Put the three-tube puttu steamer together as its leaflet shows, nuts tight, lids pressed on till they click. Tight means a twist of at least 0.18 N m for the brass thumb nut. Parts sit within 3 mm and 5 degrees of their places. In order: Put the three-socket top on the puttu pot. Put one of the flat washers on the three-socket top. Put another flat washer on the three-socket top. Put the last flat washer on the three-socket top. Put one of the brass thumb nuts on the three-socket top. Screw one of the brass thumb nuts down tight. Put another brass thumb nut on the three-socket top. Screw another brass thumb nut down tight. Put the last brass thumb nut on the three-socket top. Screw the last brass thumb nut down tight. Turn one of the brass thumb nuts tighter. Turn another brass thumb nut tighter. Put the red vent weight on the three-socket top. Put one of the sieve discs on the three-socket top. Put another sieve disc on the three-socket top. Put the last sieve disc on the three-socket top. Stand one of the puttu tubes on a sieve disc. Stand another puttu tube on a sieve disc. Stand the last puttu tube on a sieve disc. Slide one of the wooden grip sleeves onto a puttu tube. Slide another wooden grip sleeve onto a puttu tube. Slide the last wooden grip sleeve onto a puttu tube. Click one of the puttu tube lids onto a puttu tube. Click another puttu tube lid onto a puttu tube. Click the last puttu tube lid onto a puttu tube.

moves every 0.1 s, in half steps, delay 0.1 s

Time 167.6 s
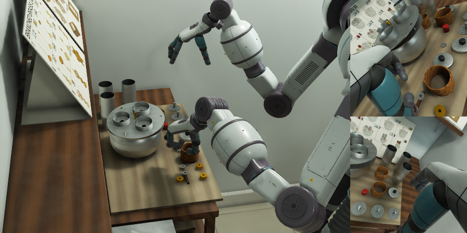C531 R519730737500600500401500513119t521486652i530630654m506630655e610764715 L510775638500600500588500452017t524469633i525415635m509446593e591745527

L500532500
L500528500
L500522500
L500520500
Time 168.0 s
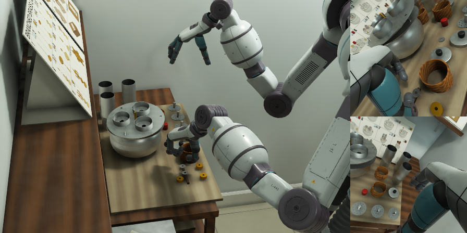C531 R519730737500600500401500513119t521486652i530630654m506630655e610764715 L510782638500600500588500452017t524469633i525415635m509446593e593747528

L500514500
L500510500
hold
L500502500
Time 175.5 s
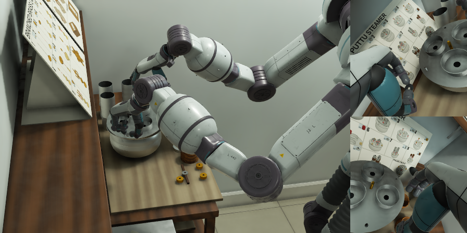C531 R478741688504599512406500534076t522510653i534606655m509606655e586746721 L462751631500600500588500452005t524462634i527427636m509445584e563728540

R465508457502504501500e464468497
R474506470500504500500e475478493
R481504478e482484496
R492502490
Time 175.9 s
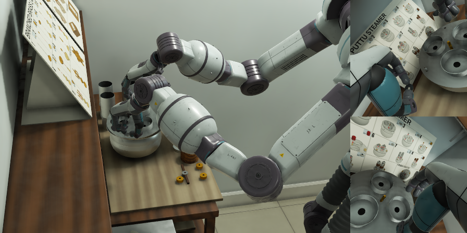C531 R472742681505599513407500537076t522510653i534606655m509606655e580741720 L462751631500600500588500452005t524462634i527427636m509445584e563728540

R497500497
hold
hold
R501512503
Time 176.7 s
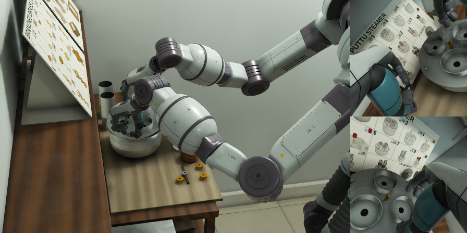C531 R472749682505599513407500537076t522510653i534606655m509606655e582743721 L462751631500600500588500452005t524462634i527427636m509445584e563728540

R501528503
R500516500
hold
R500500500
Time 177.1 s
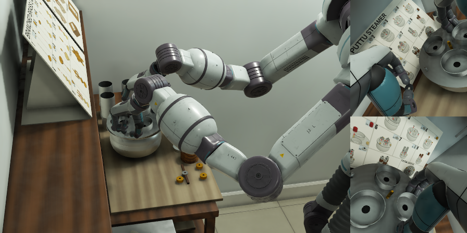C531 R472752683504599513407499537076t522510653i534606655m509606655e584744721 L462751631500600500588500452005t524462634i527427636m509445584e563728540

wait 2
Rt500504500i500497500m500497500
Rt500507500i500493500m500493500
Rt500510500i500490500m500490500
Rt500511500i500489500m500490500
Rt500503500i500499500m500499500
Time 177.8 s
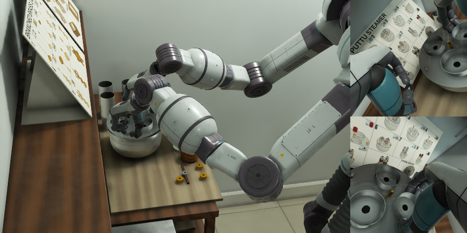C531 R472752683504599513407499537060t522518653i534598655m509598655e584744721 L462751631500600500588500452005t524462634i527427636m509445584e563728540

Rt500509499i499498500m500497499
Rt501516498i499494499m500494498
Rt501517498i499492499m500493498
Rt501519497i499489499m500489498
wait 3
R498498499501500498500
R496496500503498497500
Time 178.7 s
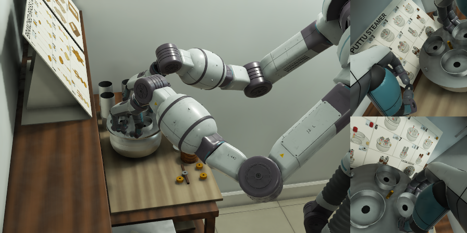C531 R472752683505599513407500537057t522519653i534597655m509596655e584744721 L462751631500600500588500452005t524462634i527427636m509445584e563728540

R493496501503496499500
R495496502501494498500
R497496503
R498498504497498501500
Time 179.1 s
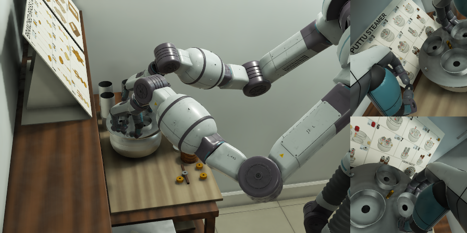C531 R471752683506599514406501534057t522519653i534597655m509597655e583743722 L462751631500600500588500452005t524462634i527427636m509445584e563728540

R499502502
R502506501497500503500
R502504501495500502500
R504506502
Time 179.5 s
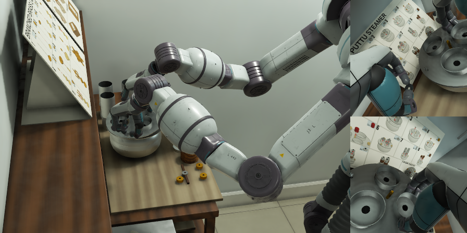C531 R471753683504599512406500534057t522519653i534597655m509597655e584744722 L462751631500600500588500452005t524462634i527427636m509445584e563728540

R502506501496500500500
R502504501497502501500
R500502500
R500500500499500502500
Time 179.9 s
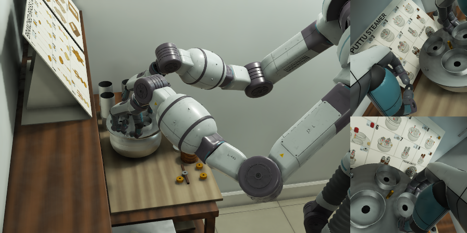C531 R471754684504599510406500535057t522519653i534597655m509597655e585745722 L462751631500600500588500452005t524462634i527427636m509445584e563728540

hold
hold
R500498500
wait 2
R502496501
hold
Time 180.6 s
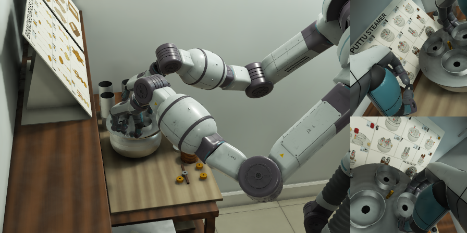C531 R471754683503600509406500534057t522519653i534597655m509597655e586745722 L462751631500600500588500452005t524462634i527427636m509445584e563728540

hold
hold
R499502502497500501500
R501506503495500502500
R501510503492500503500
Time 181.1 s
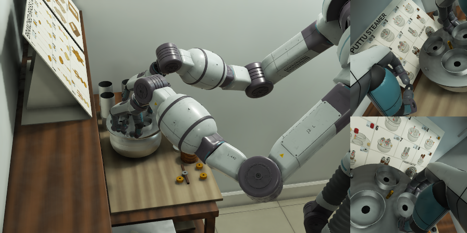C531 R471754684503600508406500534057t522519653i534596655m509596655e587746723 L462751631500600500588500452005t524462634i527427636m509445584e563728540

R501512503490500502500
R501512503490500502500e513506510
R503510503492500503500
R501506503494500504500
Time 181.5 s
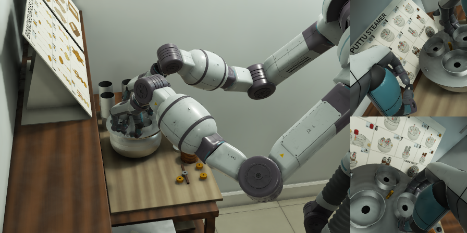C531 R471757684501600502406500534057t522519653i534596655m509596655e589748724 L462751631500600500588500452005t524462634i527427636m509445584e563728540

R502506501495500502500
hold
hold
hold
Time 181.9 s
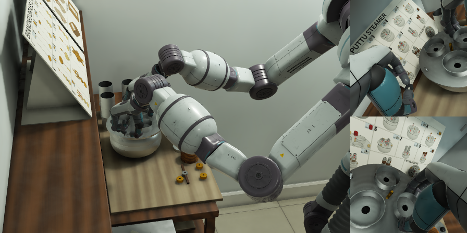C531 R471758684500600499406500534057t522519653i534596655m509596655e591748725 L462751631500600500588500452005t524462634i527427636m509445584e563728540

hold
R501502498
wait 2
Rt500510499i500495499m500495499
Rt500499500i500499500m500499500
Ri500501500m500501500
hold
Rt500499500i500501500m500501500
Ri500501500m500501500
Rt500495500i500505500m500505500
Rt500493500i500508500m500509500
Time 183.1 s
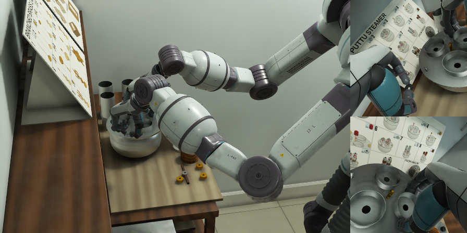C531 R471758684500600499406500534062t521517653i534599655m508599655e591749724 L462751631500600500588500452005t524462634i527427636m509445584e563728540

Rt500493500i500508500
Ri500504500
hold
hold
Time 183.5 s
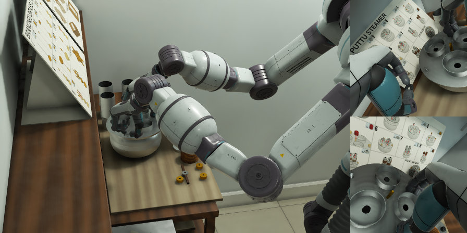C531 R471758684500600499406500534078t521509653i534607655m509608655e591749724 L462751631500600500588500452005t524462634i527427636m509445584e563728540

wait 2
Rm501500500
hold
L498502510
L493504525
R501488503 L487508547
R503468508 L482510562
R509452524500496500500 L482512569
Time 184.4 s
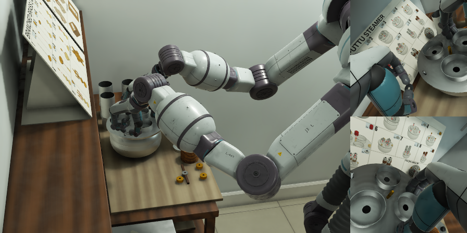C531 R471756684500600499406500534078t521509653i534607655m509608655e590748725 L461752637501600500588499452005t524462634i527427636m509445584e560729547

R520450549500490500500 L482516562
R531460571500486500500 L488522545
R539476588500486500500 L495522526
R542486596499486497500 L498514510
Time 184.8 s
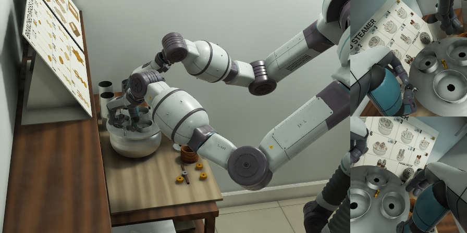C531 R476748695499600500404499528078t521509653i534607655m509608655e594747735 L458756648501600500588499452005t524462634i527427636m509445584e557729556

R543490599499484497500
R542488596500484500500 L499502497
R544494597500484500500e558488579
R540492591500486500500
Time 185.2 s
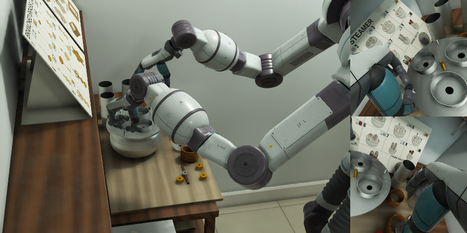C531 R485745714499600500401499517078t521509653i534607655m509608655e605745751 L457757649500600500588500452005t524462634i527427636m509445584e558730556

R535492582499488497500
R527494565499490497500
R521496549501492498500 L500500500
R513496530500494500500
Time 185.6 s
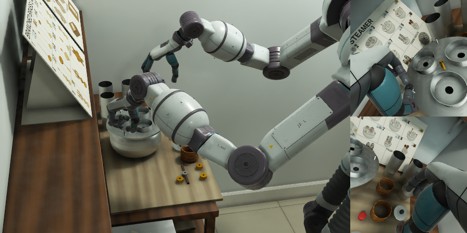C531 R492744729500600500400500509078t521509653i534607655m509608655e614743761 L458757649500600500588500452005t524462634i527427636m509445584e558730556

hold
R501500503
hold
hold
L500506500
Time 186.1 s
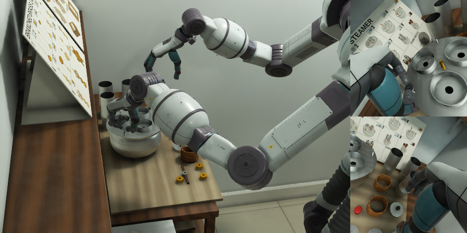C531 R493744732500600500400500507078t521509653i534607655m509608655e615742762 L458757649500600500588500452005t524462634i527427636m509445584e557730556

L501510498
L501514498
L498512499
L498514499
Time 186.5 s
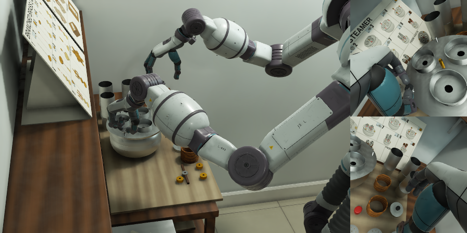C531 R493744732500600500400500507078t521509653i534607655m509608655e615742762 L458759649500600500588500452005t524462634i527427635m509445584e558731556

L500518500
L500516500
L500514500
L500510500
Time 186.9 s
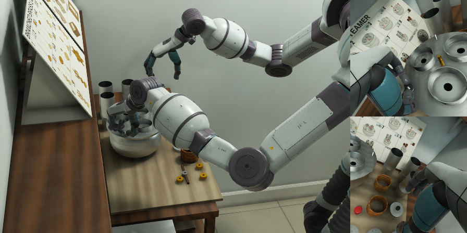C531 R493744732500600500400500507078t521509653i534607655m509608655e615742762 L457762649500600500588500452005t524462634i527427635m509445584e559732556

hold
L500500500
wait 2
Lt500498499i500501499
Lt499500500i500501500
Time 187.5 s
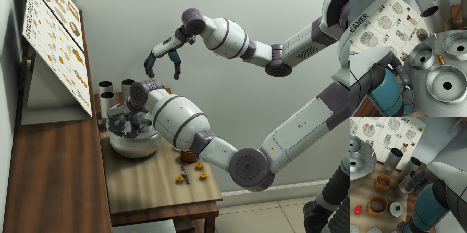C531 R493744732500600500400500507078t521509653i534607655m509608655e615742762 L457763649500600500588500452005t524462634i527427635m509445584e559732556

Lt500501500i500499500
hold
Lt500502500i500498500
Lt500503500i499497500m500500501
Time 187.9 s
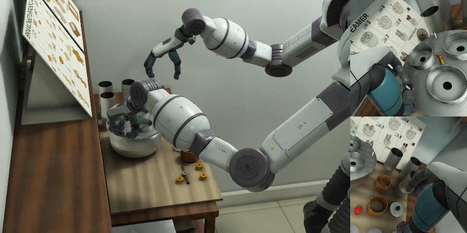C531 R493744732500600500400500507078t521509653i534607655m509608655e615742762 L457763649500600500588500452007t524463634i527426635m509445584e559732556

Lt500505500i499493500m500500502
Lt500507500i499490500m500500505
Lt500504500i499492500m500500506
Lt500501500i499495500m500500505
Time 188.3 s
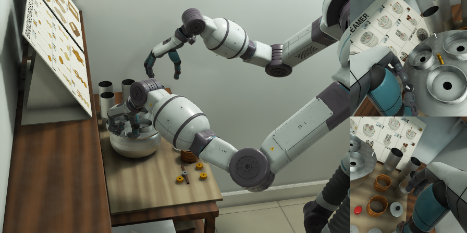C531 R493744732500600500400500507078t521509653i534607655m509608655e615742762 L457763649500600500588500452018t524470634i526417635m509446589e559732556

Lt500499499i499497500m500500503
hold
L503492499m500500501
L508474497
L522460490500502500500i500501500
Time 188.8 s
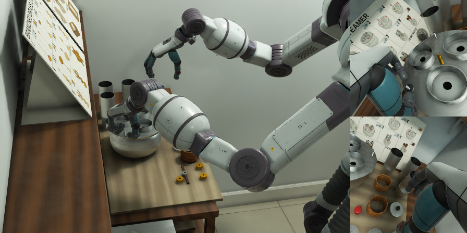C531 R493744732500600500400500507078t521509653i534607655m509608655e615742762 L458762649500600500588500452018t524469633i525414635m509446592e559732555

L545458483500508500500e510492458
L574470472500512500500e526500437
L595482464500516500500
L609494460501520498500
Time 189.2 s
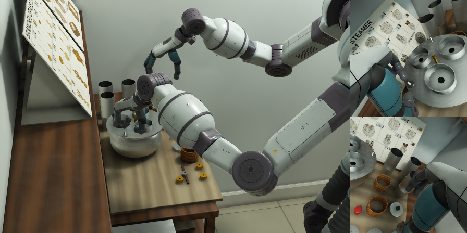C531 R493744732500600500400500507078t521509653i534607655m509608655e615742762 L468755645499600500585501447018t524469633i525415635m509446593e564732544

L616500458499522497500
L617508457499522497500
L617516457499522497500
L610534458502522496500
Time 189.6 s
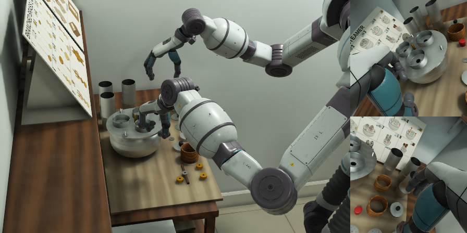C531 R493744732500600500400500507078t521509653i534607655m509608655e615742762 L491755636499600499576501435018t524469633i525415635m509446593e576734527

L598556463502522496500
L577582471499518497500
L552596482499512497500
L527592490
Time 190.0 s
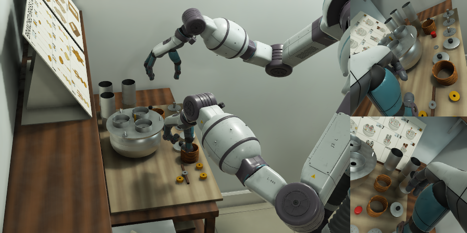C531 R493744732500600500400500507078t521509653i534607655m509608655e615742762 L509767629499600499567500425018t524469633i525415635m509446593e590736516

L511580496
L504562500
L502544501e509506500
L500524500
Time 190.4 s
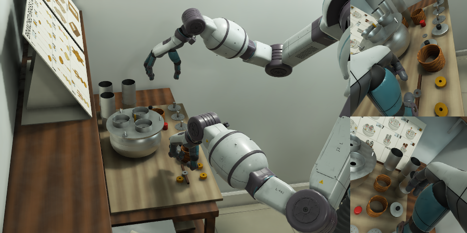C531 R493744732500600500400500507078t521509653i534607655m509608655e615742762 L512782628500600500566500425018t524469633i525415635m509446593e594739516

L498510499
hold
hold
hold
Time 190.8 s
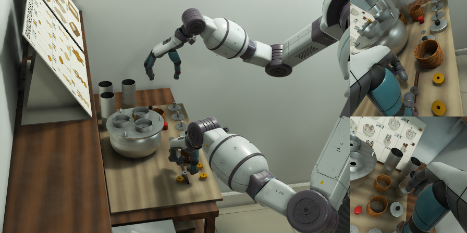C531 R493744732500600500400500507078t521509653i534607655m509608655e615742762 L511784628500600500566500425018t524469633i525415635m509446593e594739516

L502512501
L501524503
L501530503
L501524503
L502516501
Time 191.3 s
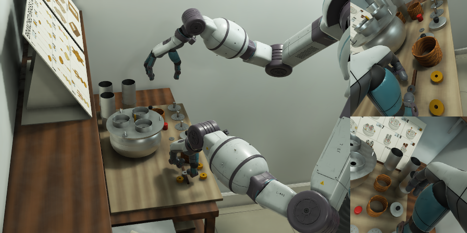C531 R493744732500600500400500507078t521509653i534607655m509608655e615742762 L511789629500600500566500425018t524469633i525415635m509446593e595740517

hold
hold
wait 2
Lt500499500i500502500
Lt500495500i501505500
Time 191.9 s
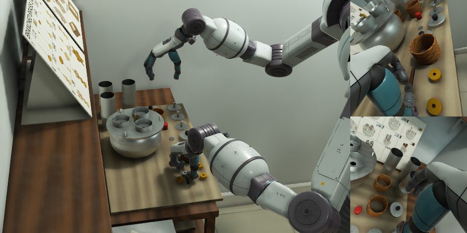C531 R493744732500600500400500507078t521509653i534607655m509608655e615742762 L512790629500600500566500425018t524469633i525416635m509446593e596741517

hold
Li501505500
Li500505500
Lt500499500i500505500
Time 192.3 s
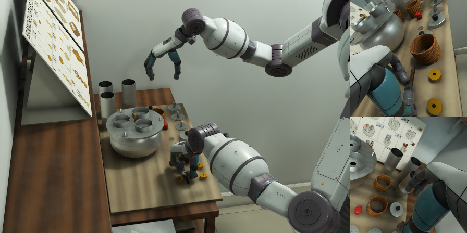C531 R493744732500600500400500507078t521509653i534607655m509608655e615742762 L512790629500600500566500425010t524464633i526421636m509446593e596741517

Lt500498500i501505500
Lt500497500i501506499
Lt500497500i500501499
Lt500496500
hold
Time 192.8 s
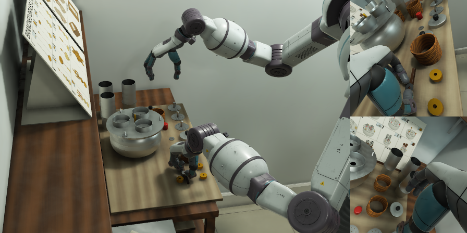C531 R493744732500600500400500507078t521509653i534607655m509608655e615742762 L511790629500600500566500425006t524461633i526423636m509446593e596741517

Lt500497500
Lt500497500
Lt500497500
Lt500501500
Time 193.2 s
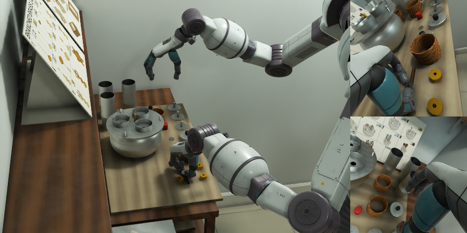C531 R493744732500600500400500507078t521509653i534607655m509608655e615742762 L511790629500600500566500425003t524457633i526422636m509446593e596741517

Lt500500499i501503499m500500499
L502498501t500498498i501505498m500501496
L502484501t500498499
L501468503m500500496
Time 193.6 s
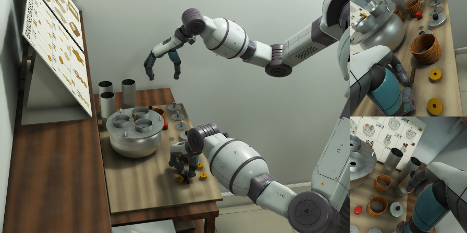C531 R493744732500600500400500507078t521509653i534607655m509608655e615742762 L511790629500600500566500425002t524457633i526422636m509446590e596740517

L498446505m500500496
L495434511500502500500t500498499i500503499m500500496
L486422526500512500500i500502499m500500497
L477418545501522498500
